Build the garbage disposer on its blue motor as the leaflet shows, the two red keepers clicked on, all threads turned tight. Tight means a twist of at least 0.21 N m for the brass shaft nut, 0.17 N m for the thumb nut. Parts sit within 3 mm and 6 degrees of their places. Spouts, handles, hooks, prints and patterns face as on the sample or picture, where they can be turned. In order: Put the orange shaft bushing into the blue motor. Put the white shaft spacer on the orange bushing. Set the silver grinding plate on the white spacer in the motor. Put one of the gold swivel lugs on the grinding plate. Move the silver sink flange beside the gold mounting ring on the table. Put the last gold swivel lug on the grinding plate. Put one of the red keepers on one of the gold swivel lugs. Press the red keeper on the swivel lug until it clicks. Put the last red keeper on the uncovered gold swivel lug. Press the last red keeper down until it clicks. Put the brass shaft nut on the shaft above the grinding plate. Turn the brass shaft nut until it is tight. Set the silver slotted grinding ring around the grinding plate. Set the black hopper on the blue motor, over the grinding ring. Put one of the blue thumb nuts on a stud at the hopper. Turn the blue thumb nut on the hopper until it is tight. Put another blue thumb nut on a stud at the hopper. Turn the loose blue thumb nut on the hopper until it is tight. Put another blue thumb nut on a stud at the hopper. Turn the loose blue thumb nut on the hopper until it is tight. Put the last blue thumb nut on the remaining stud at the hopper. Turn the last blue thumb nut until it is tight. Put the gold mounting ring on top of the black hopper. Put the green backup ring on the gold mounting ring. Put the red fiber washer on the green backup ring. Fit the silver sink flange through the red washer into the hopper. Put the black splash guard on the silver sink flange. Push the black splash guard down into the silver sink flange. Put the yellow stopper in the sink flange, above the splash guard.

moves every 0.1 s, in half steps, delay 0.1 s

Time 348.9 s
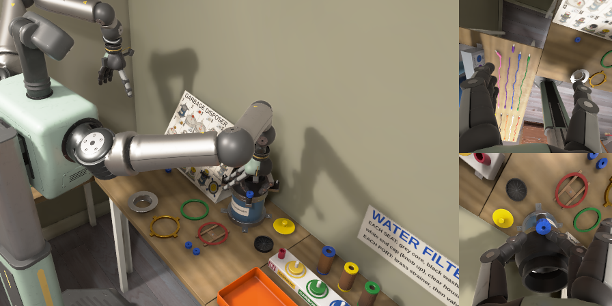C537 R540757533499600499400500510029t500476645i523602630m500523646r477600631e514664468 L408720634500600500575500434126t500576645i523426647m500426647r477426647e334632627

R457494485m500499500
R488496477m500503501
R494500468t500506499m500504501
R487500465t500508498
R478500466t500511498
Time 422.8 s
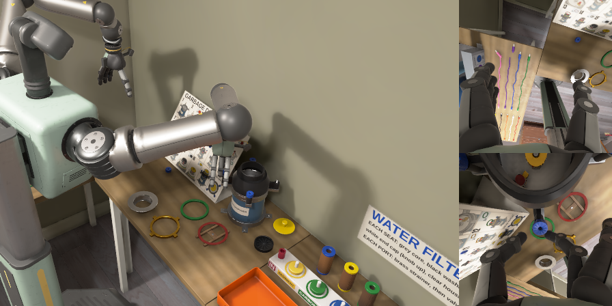C537 R513756556500600500491500400028t500476645i523602629m500522646r477603629e513659488 L407720634500600499575500434126t500576645i523426647m500426647r477426647e334633627

R519498481m500501500
R527500494m500503500
R527502494t500505499m500503501e499496503
R518502491t500507498
Rt500508498
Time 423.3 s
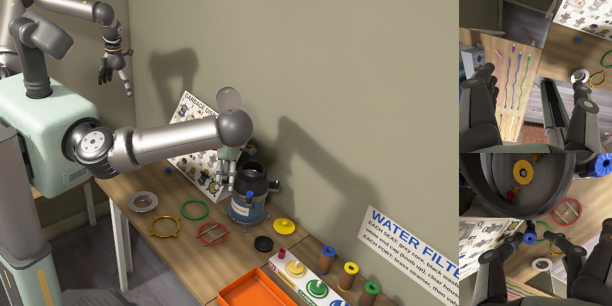C537 R518756552500600500491500400033t500471646i523602629m500522646r477603629e514660482 L407720634500600500575500434126t500576645i523426647m500426647r477426647e334633627

R500498493t500508498
Rt500509498
hold
R500498493t500510498
R506498484t500511497
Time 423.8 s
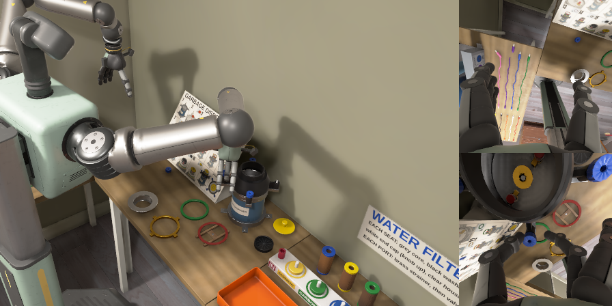C537 R518756552500600500491500400033t500472646i523602629m500522647r477603629e514659482 L407720634500600500575500434126t500576645i523426647m500426647r477426647e334632627

R512500490t500511497
R507500526t500512497
R495498555t500510497
R484498541t500502500
R479500511t500495501
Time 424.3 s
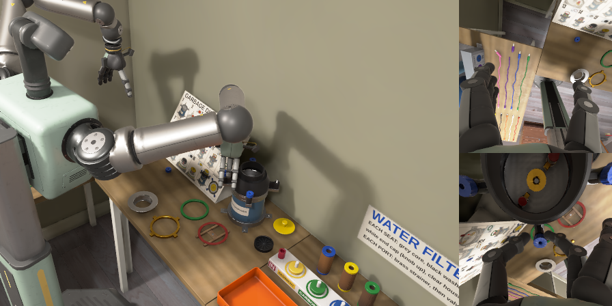C537 R520756558500600500490500400024t500482643i523602629m500525647r477603629e514659488 L408720633500600500575500434126t500576645i523426647m500426647r477426647e334632627

R472498501t500493502
R470498505m500494499
R473498513m500492498
R478498507m500491498
R485498469m500490497
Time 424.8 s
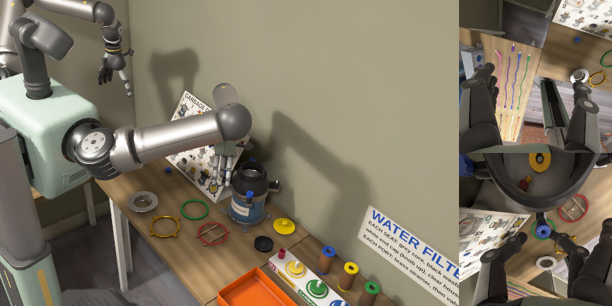C537 R514757559500600500491500400034t500476645i523602629m500528648r477603629e513659490 L407720633500600500575500434126t500576645i523426647m500426647r477426647e334632627

R495498441m500491497
R511498457m500498499
R519498485m500502501
R527500494m500504501e499496506
R530500490t500505499m500503501
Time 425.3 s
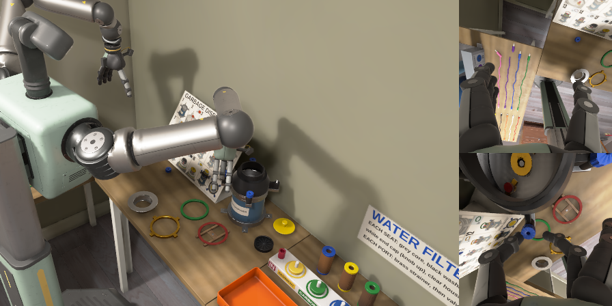C537 R515756553500600501491501400032t500471646i523602629m500520646r477603629e514660482 L407720633500600500575500434126t500576645i523426647m500426647r477426647e334632627

R527500483t500507499
R520500490t500508498
R508500528t500509498
R496498557t500508498
R484498541t500502499
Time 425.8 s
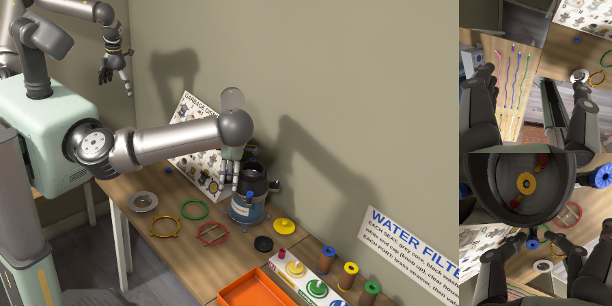C537 R520757555500600500491500400028t500477645i523602629m500522646r477603629e514660484 L408720633500600500575500434126t500576645i523426647m500426647r477426647e334632627

R478498510t500498500
R471498500t500497501
R470498505m500494500
R473500513m500492499
R478498507m500491499
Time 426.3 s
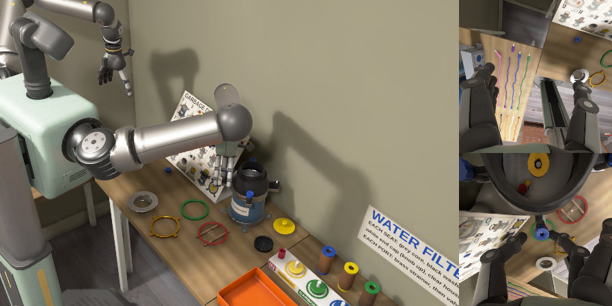C537 R515757558500600500491500400035t500476645i523602629m500529648r477603629e513659489 L407720633500600500575500434126t500576645i523426647m500426647r477426647e334632627

R487498468m500490498
R497498440m500490498
R510498456m500497499
R519498485m500502500
R527500494m500504501e499496506
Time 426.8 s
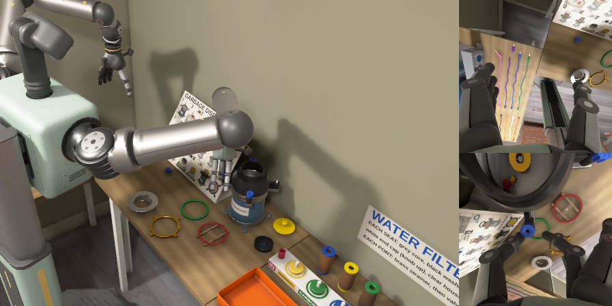C537 R514756552500600501491501400029t500472646i523602629m500519646r477603629e514660482 L407720633500600500575500434126t500576645i523426647m500426647r477426647e334633627

R528502492t500506499e499498503
R525500484t500507498e500500493
R520500490t500508498
R510500527t500509498
R497498554t500508498
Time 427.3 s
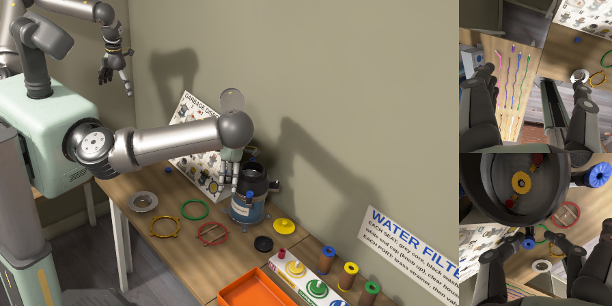C537 R520757553500600500491500400029t500476645i523602629m500522647r477603629e514660484 L408720633500600500575500434126t500576645i523426647m500426647r477426647e334633627

R484498541t500502500
R477498512t500498501
R471498502t500497501
R469498503m500493498
R472500511m500491498
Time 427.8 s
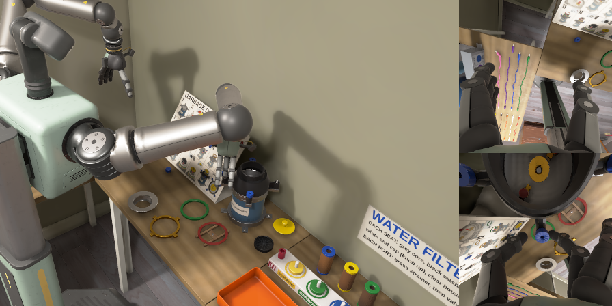C537 R516757558500600500491500400034t500477645i523602629m500529648r477603629e513659489 L408720633500600500575500434126t500576645i523426647m500426647r477426647e334633627

R480498506m500491498
R488498470m500490498
R496498443m500491498
R510498456m500497500
R519498485m500502501
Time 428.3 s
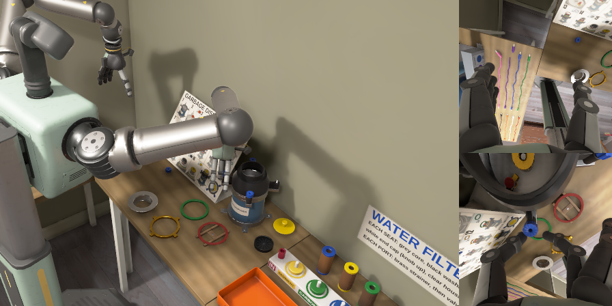C537 R513757553500600500491500400027t500474645i523602629m500519646r477603629e514660484 L407720634500600500575500434126t500576645i523426647m500426647r477426647e334633627

R527500494t500503499m500504501
R526500493t500506498e499496503
Rt500507498e499496503
R505500492t500508498
R500500493t500508498
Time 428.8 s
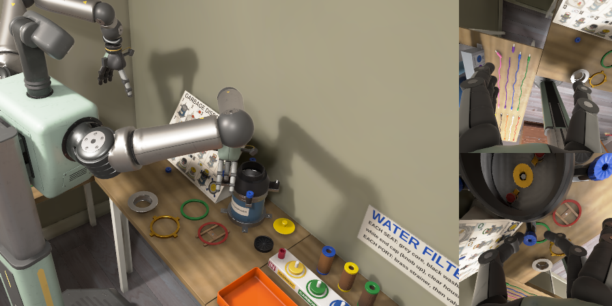C537 R518757552500600500491500400033t500472646i523602629m500522647r477603629e514660482 L407720634500600500575500434126t500576645i523426647m500426647r477426647e334632627

Rt500509498
hold
R502500489t500510498
R510500482t500510497
R512500500t500511497
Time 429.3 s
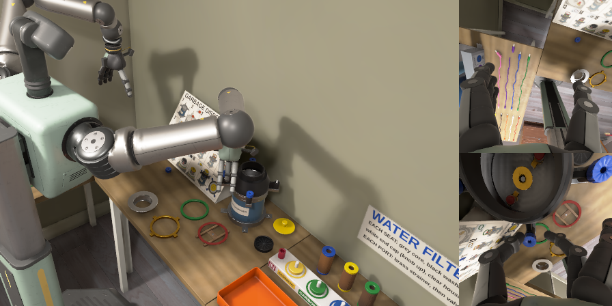C537 R519757552500600500491500400033t500472646i523602629m500522647r477603629e514660482 L407720634500600500575500434126t500576645i523426647m500426647r477426647e334632627

R504500540t500511497
R493498555t500508498
R480498532t500499501
R474498505t500495502
R469498501t500494502
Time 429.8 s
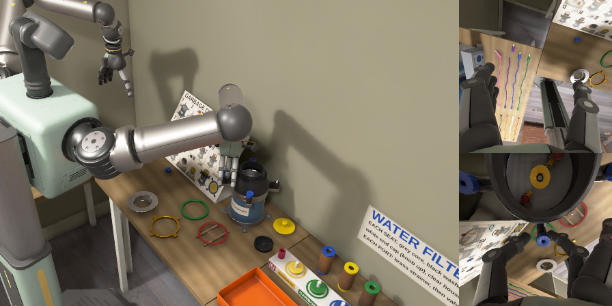C537 R519757558500600499490499400029t500481643i523602629m500528647r477603629e514660489 L408720634500600500575500434126t500576645i523426647m500426647r477426647e334632627

R471498507m500493499
R474498515m500492498
R482498498t500498500m500491498
R488498455m500490498e503498457
R501498442m500492498e504498447
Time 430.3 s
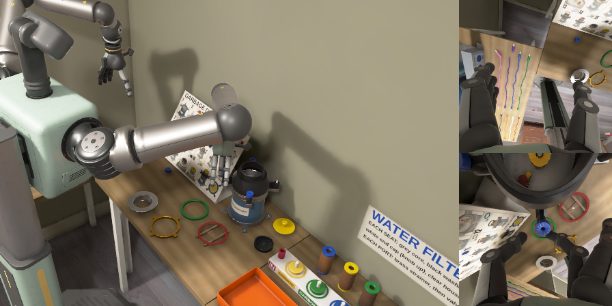C537 R513757558500600500491500400029t500476645i523602629m500523646r477603629e514660489 L407720634500600500575500434126t500576645i523426647m500426647r477426647e334632627

R513498468m500499500
R522500490m500503501
R527500494t500504499
R528500489t500506499
R525500479t500508498
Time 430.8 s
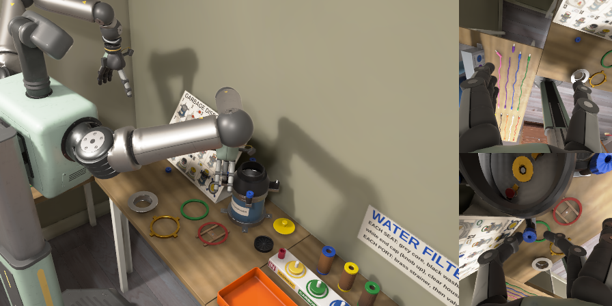C537 R517757553500600500491500400033t500471646i523602629m500522647r477603629e514660483 L407720634500600500575500434126t500576645i523426647m500426647r477426647e334632627

R516500499
R505500542t500509498
R494498556t500507499
R482498531t500501500
R474498505t500498501
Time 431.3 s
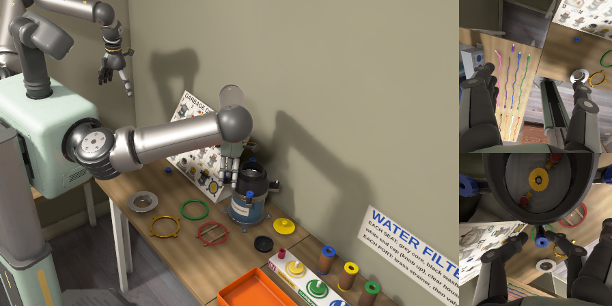C537 R520757558500600500490500400029t500479644i523602629m500525647r477603629e514660488 L408720633500600500575500434126t500576645i523426647m500426647r477426647e334632627

R469498501t500497501
R471498507m500493499
R472498516m500492498
R481498496t500499500m500491498
R487498451m500490498
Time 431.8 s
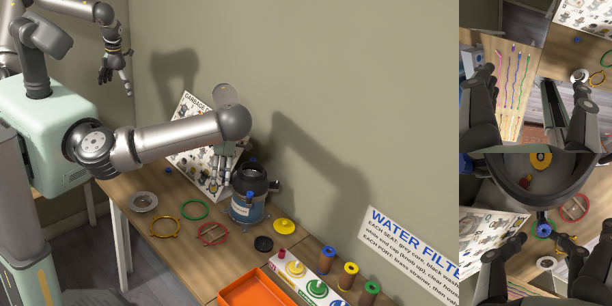C537 R513757559500600500491500400033t500477645i523602629m500527648r477603629e513660490 L407720633500600500575500434126t500576645i523426647m500426647r477426647e334632627

R501498435m500492498e504500440
R513498461m500499500
R524498489m500503501
R530500495t500506499
R530502488t500508498
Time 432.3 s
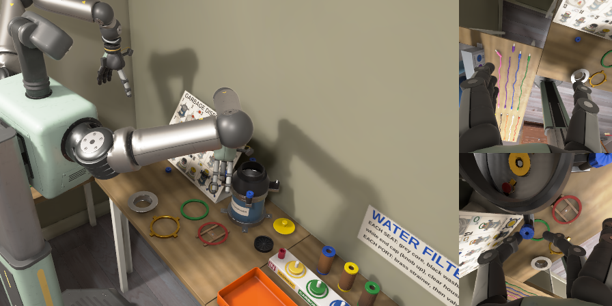C537 R515757552500600501492501400034t500469646i523602629m500521646r477603629e514660482 L407720634500600500575500434126t500576645i523426647m500426647r477426647e334632627

R525502477t500510498
R518500498t500511498
R505498549t500512497
R493498566t500510498
R481498541t500501500
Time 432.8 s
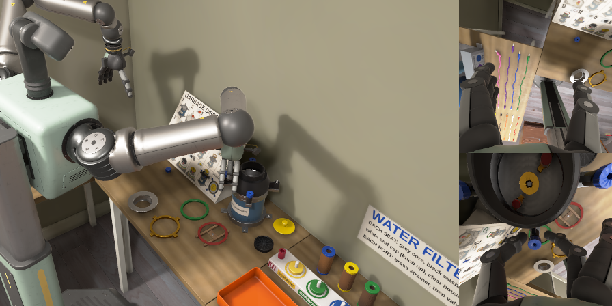C537 R520757557500600500491500400026t500478644i523602629m500522647r477603629e514660485 L408720633500600500575500434126t500576645i523426647m500426647r477426647e334632627

R475498509t500497501
R469498503
R469498508m500490498
R472498516t500498500m500488497
R478498495m500486497
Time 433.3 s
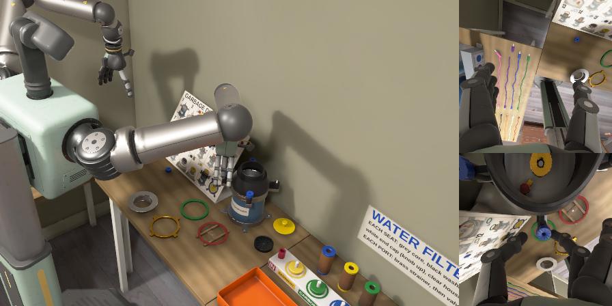C537 R514757560500600500491500400036t500477645i523602629m500531648r477603629e513660491 L407720633500600500575500434126t500576645i523426647m500426647r477426647e334632627

R488498448m500485496e506500446
R500498431m500489497e505500435
R513498458m500499500
R523498488t500501500m500505502
R530500495t500505499m500506502
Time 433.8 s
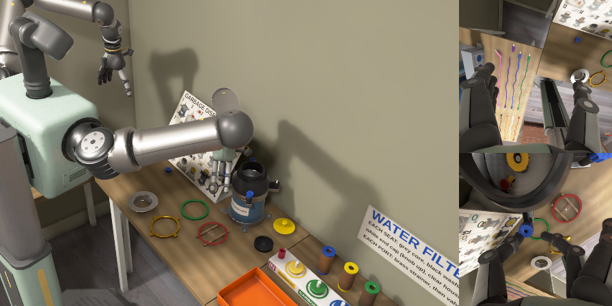C537 R514757552500600501492501400031t500470646i523602629m500518645r477603629e514660482 L407720633500600500575500434126t500576645i523426647m500426647r477426647e334632627

R531502492t500507499
Rt500509498
Rt500511498
Rt500511497
Rt500512497
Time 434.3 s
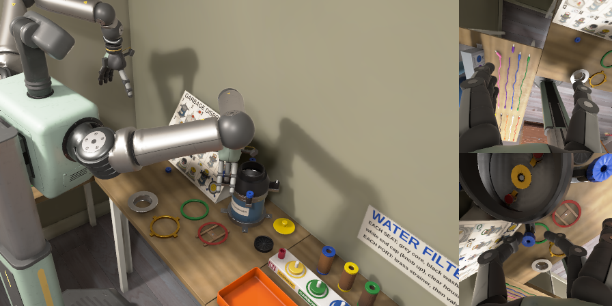C537 R518757552500600501491501400035t500470646i523602629m500522646r477603629e514660481 L408720634500600500575500434126t500576645i523426647m500426647r477426647e334632627

R501500487t500514497
R510500479t500515496
R514500489t500516496
R510500512t500517496
R494500528t500514496
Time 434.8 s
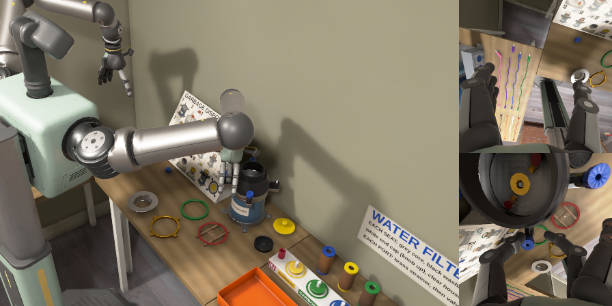C537 R520757551500600500490500400028t500476645i523602629m500522646r477603629e514661480 L407720634500600500575500434126t500576645i523426647m500426647r477426647e334632627

R474500522
R469498511500478500500t500503499
R473496503500440500500t500499500
R483498496500436500500t500499500e497490509
R491498494500464500500t500499500e497492507
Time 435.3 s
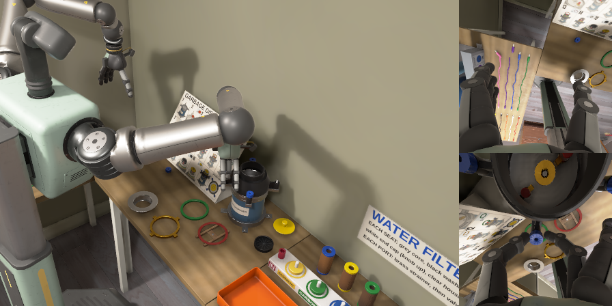C537 R517757556500600500520500402023t500481643i523602629m500522646r477603629e514659486 L407720634500600500575500434126t500576645i523426647m500426647r477426647e334632627

Rt500499501
Rt500498501
Rt500498501
Rm500497500
Rm500495500
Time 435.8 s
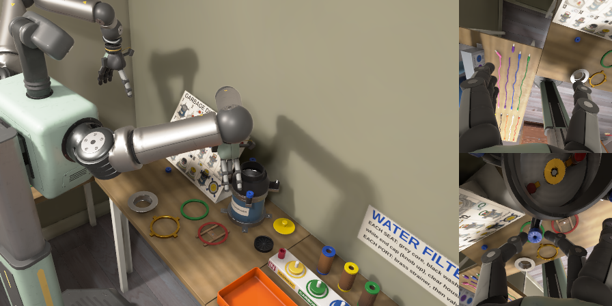C537 R517757555500600500525500403026t500478644i523602629m500522646r477603629e513659486 L407720633500600500575500434126t500576645i523426647m500426647r477426647e334632627

Rt500499500
Rm500495500
Rt500501500m500499500
Rt500510497i500498502m500487495r500497503
Rt500518493i500496504m500475488r500495504
Rt500523490i500494505m500468482r500494505
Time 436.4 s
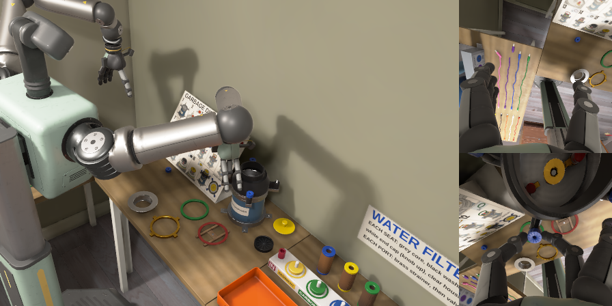C537 R517757555500600500525500403019t500479644i523602630m500516646r477602630e514659486 L407720633500600500575500434126t500576645i523426647m500426647r477426647e334633627

Ri500494505m500469483r500494505
Ri500494505r500494505
Ri500494505r500493505
Ri500493505r500493505
R497498499500508500500r500493504
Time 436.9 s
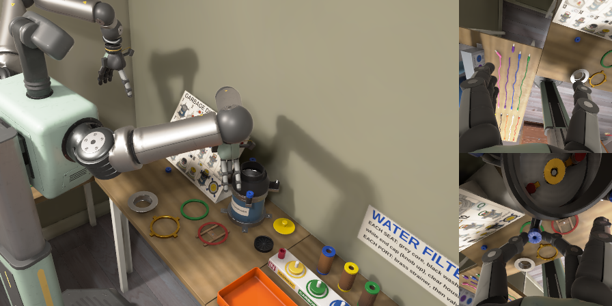C537 R517757555500600500525500403017t500481644i523593637m500515645r477592637e514659486 L407720633500600500575500434126t500576645i523426647m500426647r477426647e334633627

R497498499500524500500r500493504
R497496499500534500500i500496502r500493504
R499496498500538500500i500496503r500493504
R499498498500538500500i500495503r500494503
R497498499500538500500
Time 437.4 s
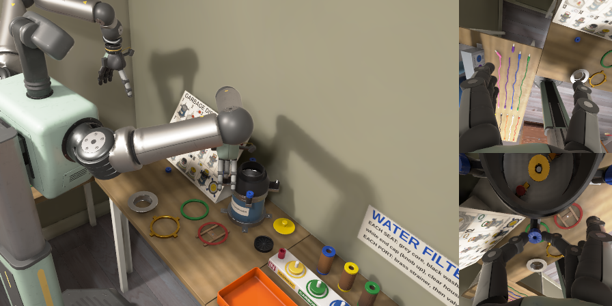C537 R517757555500600500500500400017t500481644i523587641m500515645r477582643e514660486 L407720633500600500575500434126t500576645i523426647m500426647r477426647e334633627

R497496499500536500500i500501499r500497501
R499496498500536500500i500500499r500498501
R499498498500536500500i500499500
R497498499500538500500i500497502e500502504
R497496499500538500500i500495502
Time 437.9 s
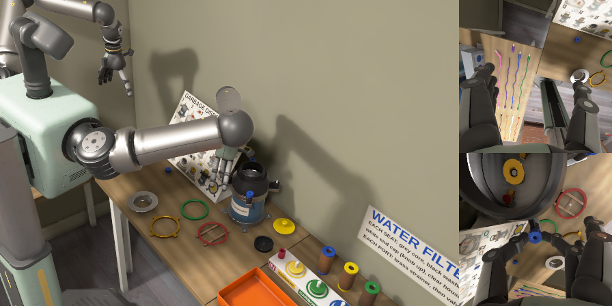C537 R516758555500600500466500406017t500481644i523583643m500515645r477578645e514662485 L407720633500600500575500434126t500576645i523426647m500426647r477426647e334633627

R499496498500536500500
R499498498503536501500i500498500
R499496498502536499500i500498501
R499496498500538500500
R497498499500538500500
